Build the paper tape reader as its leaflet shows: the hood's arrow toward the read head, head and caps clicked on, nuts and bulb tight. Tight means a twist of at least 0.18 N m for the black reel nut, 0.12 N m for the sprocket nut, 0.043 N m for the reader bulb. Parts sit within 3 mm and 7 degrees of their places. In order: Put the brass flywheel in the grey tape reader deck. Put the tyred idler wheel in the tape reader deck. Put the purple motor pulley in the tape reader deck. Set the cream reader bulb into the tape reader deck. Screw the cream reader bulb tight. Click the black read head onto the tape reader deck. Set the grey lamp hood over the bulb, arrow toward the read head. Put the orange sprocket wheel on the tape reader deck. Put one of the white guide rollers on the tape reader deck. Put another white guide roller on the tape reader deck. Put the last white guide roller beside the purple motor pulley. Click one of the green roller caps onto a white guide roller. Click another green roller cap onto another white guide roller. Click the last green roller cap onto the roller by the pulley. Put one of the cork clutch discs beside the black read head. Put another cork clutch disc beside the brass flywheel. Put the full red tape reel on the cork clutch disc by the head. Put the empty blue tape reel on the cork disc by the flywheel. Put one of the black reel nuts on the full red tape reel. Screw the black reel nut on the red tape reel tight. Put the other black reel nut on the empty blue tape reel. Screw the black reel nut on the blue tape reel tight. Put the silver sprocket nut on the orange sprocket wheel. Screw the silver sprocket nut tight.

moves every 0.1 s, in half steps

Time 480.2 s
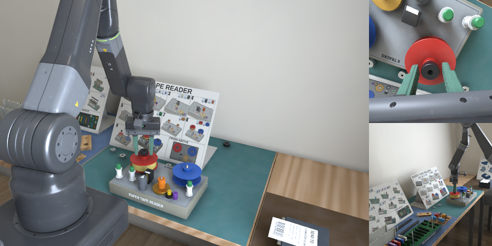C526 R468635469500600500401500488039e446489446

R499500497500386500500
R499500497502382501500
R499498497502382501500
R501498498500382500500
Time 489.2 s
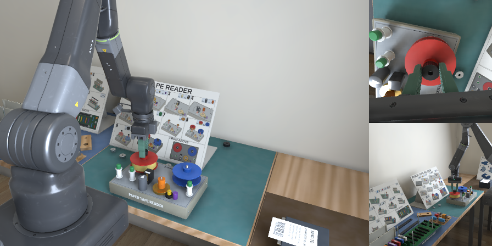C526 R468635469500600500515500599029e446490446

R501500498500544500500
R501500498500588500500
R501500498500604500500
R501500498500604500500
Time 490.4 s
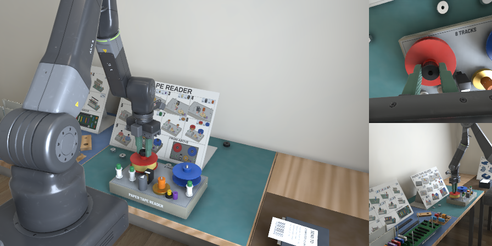C526 R469635469500600500581500441029e446490446

R499500497500556500500
R499500497500554500500
R499500497500554500500
R499500497500554500500
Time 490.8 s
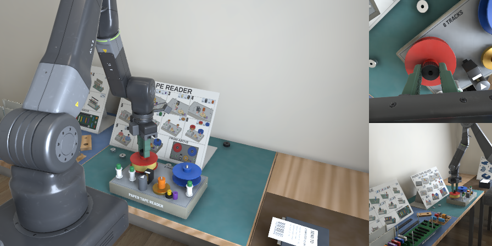C526 R469635469500600500551500414029e446490446

R499500497500552500500
R499500497500552500500
R499500497500554500500
R499500497500554500500
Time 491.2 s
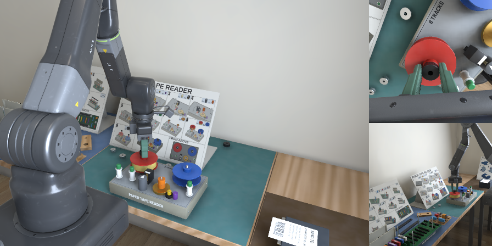C526 R469635469500600500516500401029e446490446

R499498497500494500500
hold
hold
hold
hold
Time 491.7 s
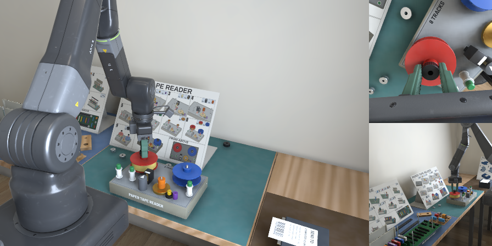C526 R469635469500600500521500402028e446490446

R499498497500522500500
R501498498500548500500
R501498498500562500500
R501498498500560500500
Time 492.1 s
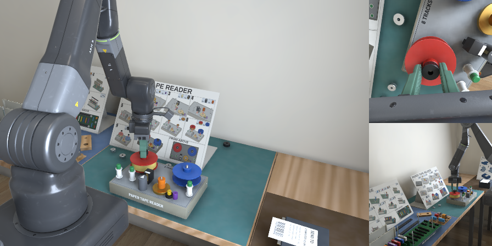C526 R469635469500600500495500400030e446490446

R501498498500538500500
R501500498500516500510
hold
hold
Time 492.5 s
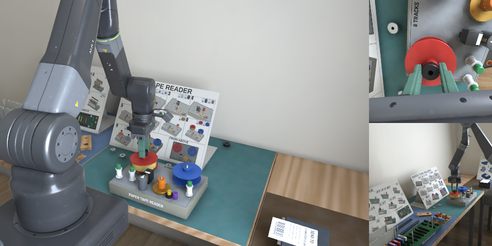C526 R469635469500600500478500402037e446490446

hold
R500494500501500498506
R508472501
R523450501502500501500
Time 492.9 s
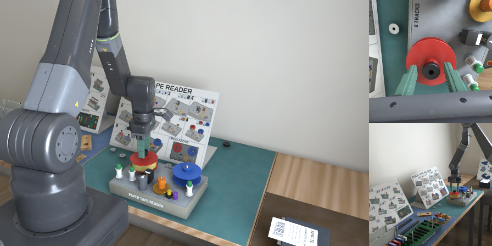C526 R469634469501600500478500402046e446488444

R556440505500506504500
R587444509501510507500
R609458513503518510500
R618472517504524512500
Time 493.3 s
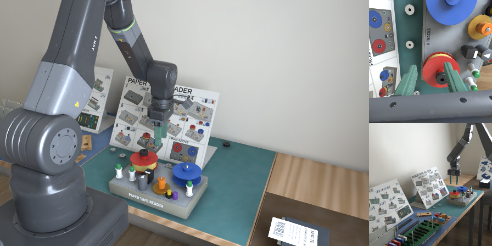C526 R486622471496600501471500404046e455484435

R620484518507528516500
R620492518509532516500
R621494520509534516500
R621496527510536517500
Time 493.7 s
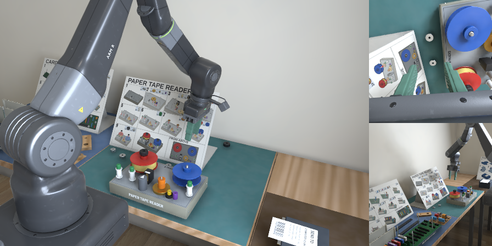C526 R509620475486599508452500412046e473491434

R617498536515538517500
R613498545515538517500
R607496562516538515500
R595496579518540514500
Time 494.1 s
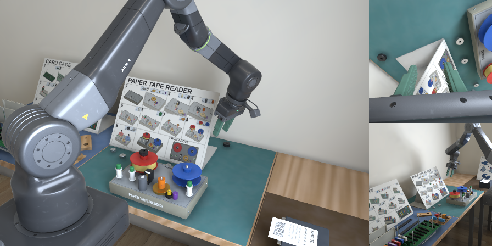C526 R537619485477594525427500431046e490503435

R572496600519538512500
R548498616519536512500
R524504628518534509500
R509514629519534507500
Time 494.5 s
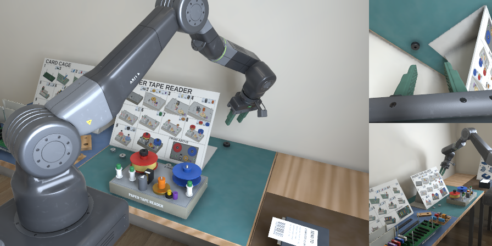C526 R550620509477588542412500453046e497516442

R501542617517530505500
R501570595516526504500
R498590558512518503500
R497596523508512501500
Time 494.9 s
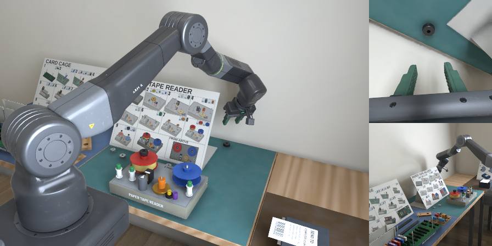C526 R551633529483582555404500470046e499531451

R497590503
R496576500
R496556500
R496540499
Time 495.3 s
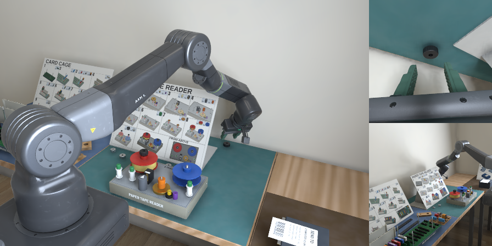C526 R551650529484581557404500473046e501542453

R496520499
hold
R498496499
hold
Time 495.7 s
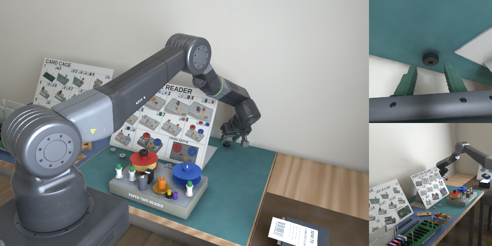C526 R551653529484581557404500473046e502544454

hold
hold
hold
R496496500
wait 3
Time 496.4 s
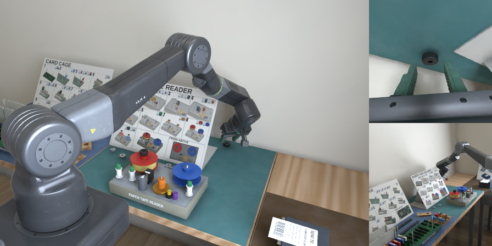C526 R551652529484581557404500473046e502544454

R497510503
R495520507
R495524507
R496518505
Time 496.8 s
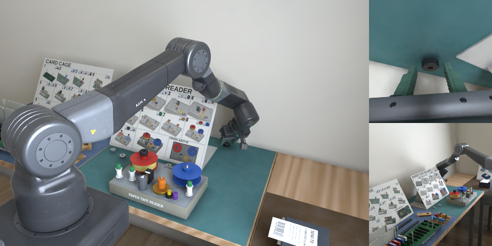C526 R550657531484581557404500473046e502547455

R497508503
R497500501
hold
R496500499500500500460
R498500499500500500460
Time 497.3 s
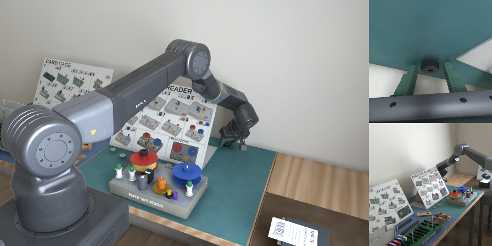C526 R550658531484581557404500473045e502548455

R498500499501500498460
R498498499501500498465
hold
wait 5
R501474496
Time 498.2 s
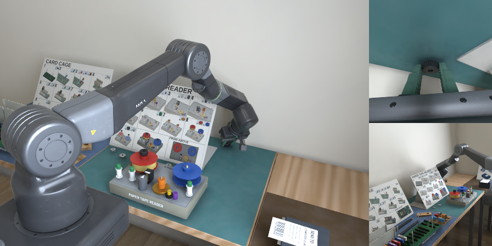C526 R550658531485581557404501473029e502548455

R505450493499498502500
R515434484500494500500
R521434474500488500500
R526428463500484500500
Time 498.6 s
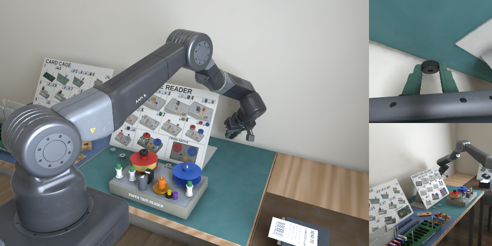C526 R554644527481581556406501467029e502541452

R524428451500482500500
R514432432500480500500
R500440414500478500500
R486450400500478500500
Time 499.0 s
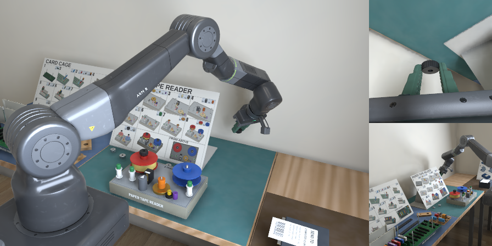C526 R556630511473581553411501453029e505530443

R478460394500480500500
R464468395497480501500
R453472397497482501500
R438478402500486500500
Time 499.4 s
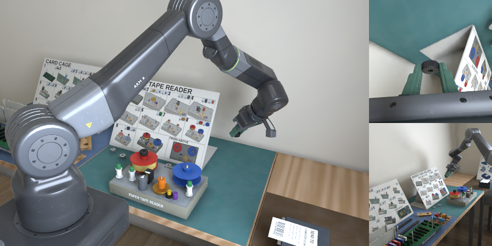C526 R549624489467581548418501442029e504516432

R428484405500488500500
R422490410497490501500
R417494417497492501500
R413498422500494500500
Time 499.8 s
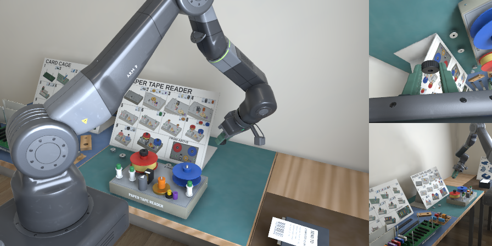C526 R532622471464581546422501437029e498503424

R411500428500494500500
R411502438
R412504445
R421512451
